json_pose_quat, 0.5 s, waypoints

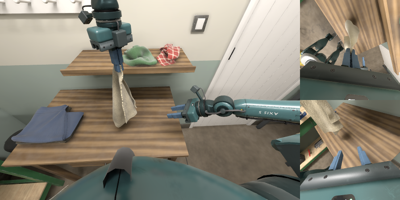R 409 -185 984, 46 67 -58, 76 -63 -13, 46. L 465 19 1211, -2 0 -100, 63 -78 -2, 3. Base. Head -12 46. Camera 108 -16 1404, 68 -14 -72, -20 -98 0
{"right": {"position": [0.409, -0.185, 0.984], "rotation": [0.247, -0.816, -0.349, -0.388], "gripper": 0.046}, "left": {"position": [0.465, 0.019, 1.211], "rotation": [0.005, -0.943, -0.333, 0.011], "gripper": 0.003}, "base": [0.000, 0.000, 0.000], "head": [-0.202, 0.798]}

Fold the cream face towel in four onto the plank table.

{"right": {"position": [0.407, -0.171, 0.986], "rotation": [0.281, -0.740, -0.421, -0.444]}, "left": {"position": [0.467, 0.021, 1.211], "rotation": [0.004, -0.907, -0.422, 0.001], "gripper": 0.000}}
